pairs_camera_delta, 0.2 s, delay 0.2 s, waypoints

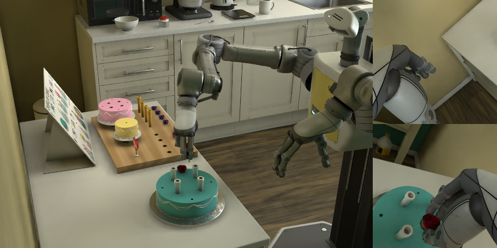R 8 92 1529, 1 89 45, -19 45 -87, 21, tips 15 30 134, 26 68 135, 7 68 135, -11 46 60. L 278 98 1145, 0 89 45, 97 -10 21, 104, tips 9 10 133, 25 -112 135, 6 -113 135, -11 -113 131. Base. Camera 947, -1 -89 -45

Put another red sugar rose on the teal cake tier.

R: position x=+7 y=+56 z=-73 rotation rx=-0.5 ry=-2.4 rz=-0.8 grip=-14 thumb thumb_x=-2 thumb_y=+11 thumb_z=-3 index index_x=-1 index_y=-8 index_z=-2 middle middle_x=+0 middle_y=-4 middle_z=-1 ring ring_x=+0 ring_y=-1 ring_z=+1 | L: position x=+0 y=+0 z=+1 rotation rx=+0.0 ry=+0.2 rz=-0.3 | base forward=+0 left=+1 turn_left=+0.0
